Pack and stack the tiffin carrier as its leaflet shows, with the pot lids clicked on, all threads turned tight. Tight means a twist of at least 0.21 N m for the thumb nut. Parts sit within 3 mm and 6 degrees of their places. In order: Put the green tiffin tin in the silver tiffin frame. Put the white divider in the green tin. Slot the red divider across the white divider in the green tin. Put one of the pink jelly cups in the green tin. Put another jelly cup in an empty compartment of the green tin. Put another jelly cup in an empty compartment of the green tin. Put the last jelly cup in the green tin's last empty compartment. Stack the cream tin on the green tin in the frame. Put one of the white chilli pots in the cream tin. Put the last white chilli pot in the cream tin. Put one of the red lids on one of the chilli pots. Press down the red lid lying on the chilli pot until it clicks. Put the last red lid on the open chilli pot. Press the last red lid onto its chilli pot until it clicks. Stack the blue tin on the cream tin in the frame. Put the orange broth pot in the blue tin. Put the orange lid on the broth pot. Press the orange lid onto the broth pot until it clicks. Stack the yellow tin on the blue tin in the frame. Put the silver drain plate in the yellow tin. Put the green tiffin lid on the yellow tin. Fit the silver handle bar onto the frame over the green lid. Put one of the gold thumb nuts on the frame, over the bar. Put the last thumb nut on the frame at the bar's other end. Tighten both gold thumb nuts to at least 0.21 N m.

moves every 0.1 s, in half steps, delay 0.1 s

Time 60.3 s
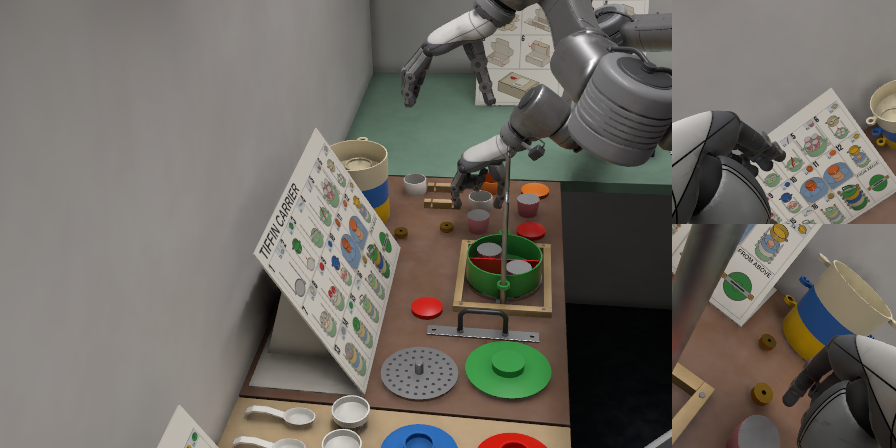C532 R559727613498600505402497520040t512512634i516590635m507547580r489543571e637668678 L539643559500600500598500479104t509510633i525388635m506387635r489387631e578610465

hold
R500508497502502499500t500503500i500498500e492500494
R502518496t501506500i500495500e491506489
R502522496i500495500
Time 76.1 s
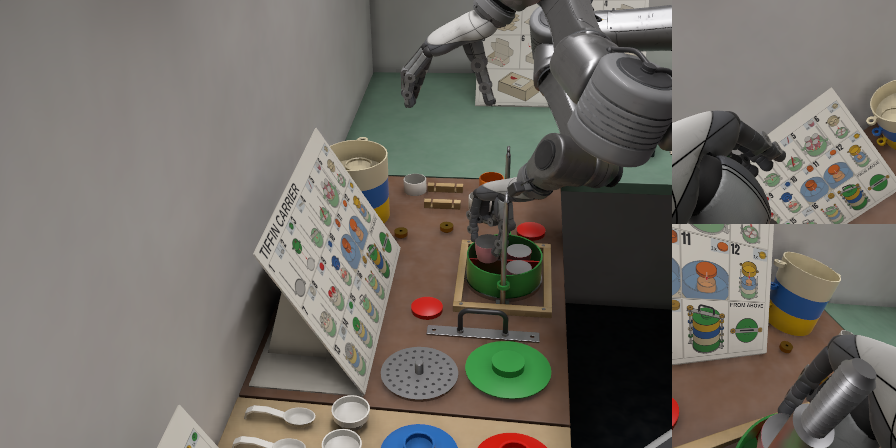C532 R555719565480598491448497585025t514521634i516576636m507548572r489545563e599649630 L539643558500600500598500479104t509510633i525388635m506387635r489387631e578610465

R504498486t497507499
R505506491t497507499
R505520496t497506499
R503532500t497506499e501518494
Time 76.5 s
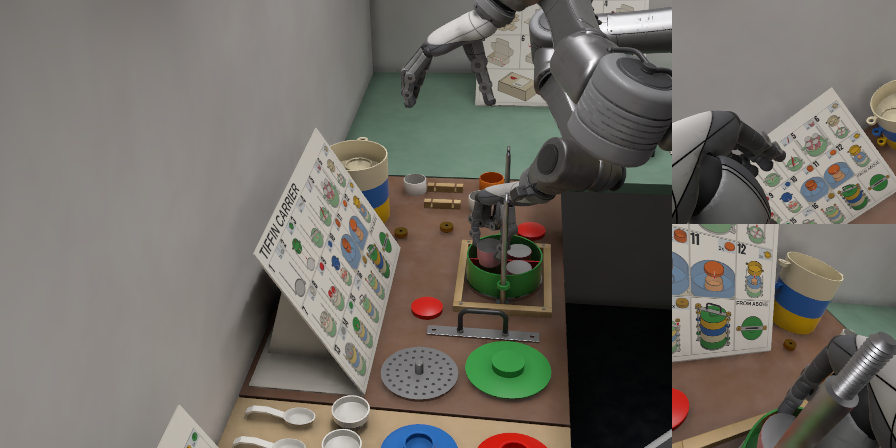C532 R555720562480598492448497585025t514521634i516576636m507548572r489545563e598651627 L539643558500600500598500479104t509510633i525388635m506387635r489387631e578610465

R501536502t497507499e501516494
R503534500t497507499
R503528500t497507499
R503518500t497506499
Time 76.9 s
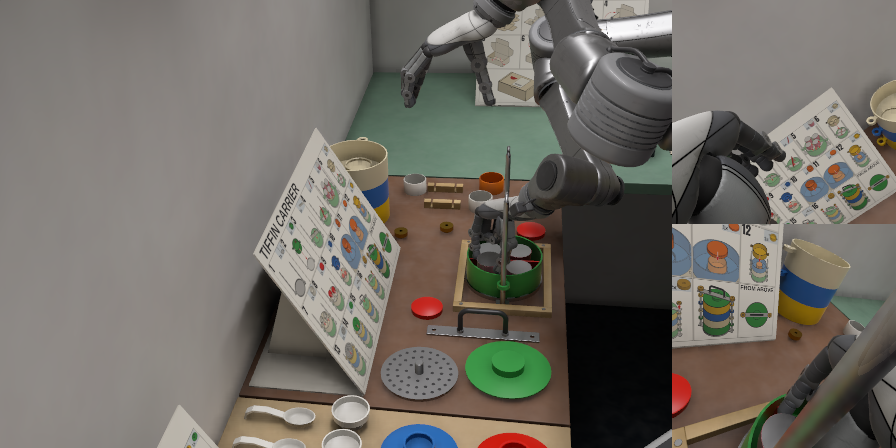C532 R555728562480598492448497585025t514521634i516576636m507548572r489545563e599655626 L539644558500600500598500479104t509510633i525388635m506387635r489387631e578610465

R504508502t497506499
Rt497507499
Rt497506499
Rt497506499
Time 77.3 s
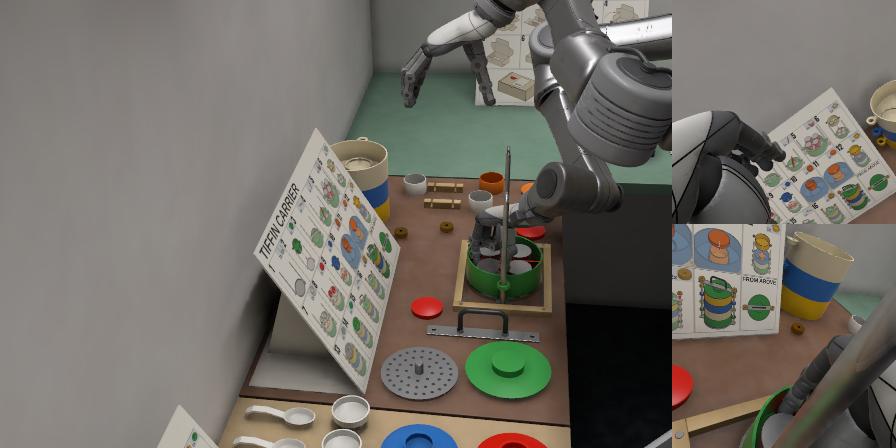C532 R555730562480598491448497585025t514521634i516576636m507548572r489545563e599656626 L539643558500600500598500479104t509510633i525388635m506387635r489387631e578610465

R501498502t499503499i501497499
R501500502t500499500i500499500
Ri500501500
R502500499
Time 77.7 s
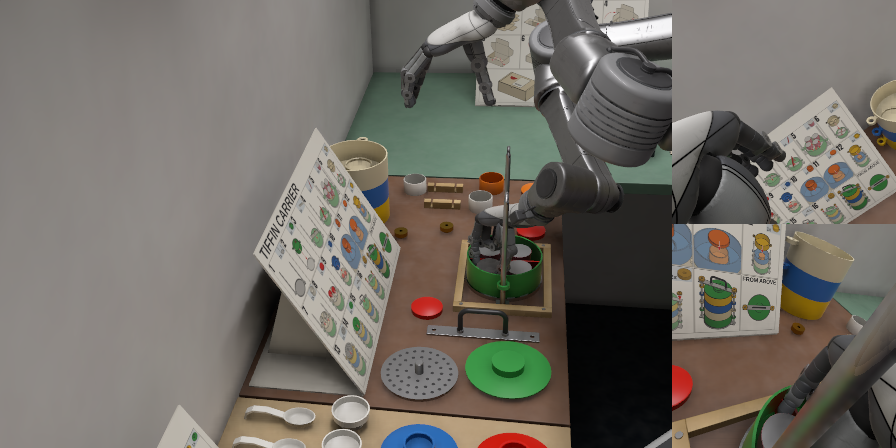C532 R555730563480598491448497585026t514520634i517577636m507548572r489545563e599656626 L539643558500600500598500479104t509510633i525388635m506387635r489387631e578610465

R502498499t500499500i500501500
R502496499t500498500i500501500
R500486500t499495500i500504500
R500472500t499495500
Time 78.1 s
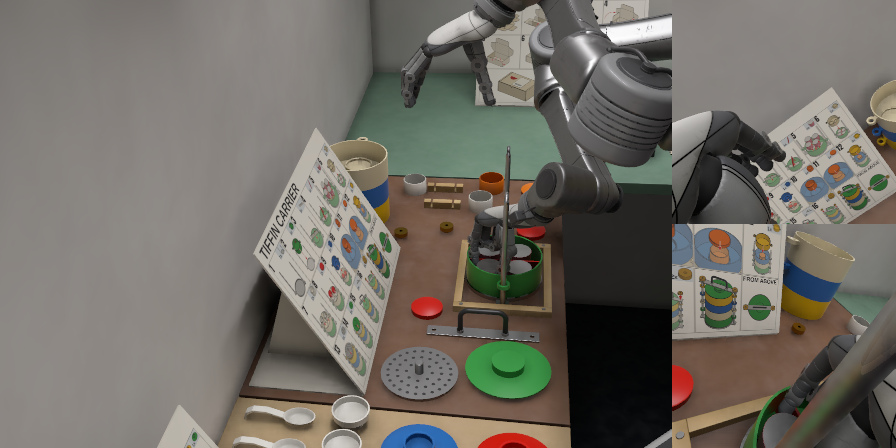C532 R555730562480598491448497585027t514520634i516578636m507548572r489545563e599656626 L539643558500600500598500479104t509510633i525388635m506387635r489387631e578610465

R504458505t500497500m500500501r500500501
R508448509500496500500t500501500i500502500m500499503r500499503e500464516
R501450514502492499500m500499505r500499505
R491460518t501503500m500499506r500499505
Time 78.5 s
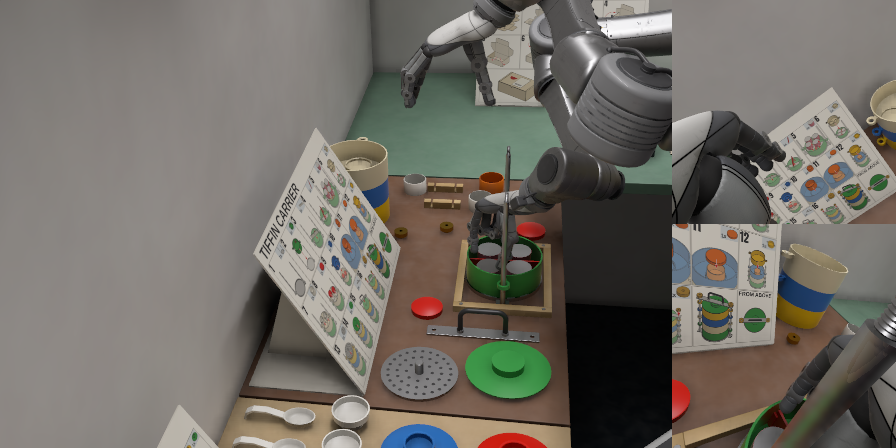C532 R555721563480598491446496584032t513516634i516582636m507547574r489545565e599648629 L539643558500600500598500479104t509510633i525388635m506387635r489387631e578610465

R489474515500496497500m500500505r500499504
R494488508t500502500i500499500r500499503
hold
Rm500500501
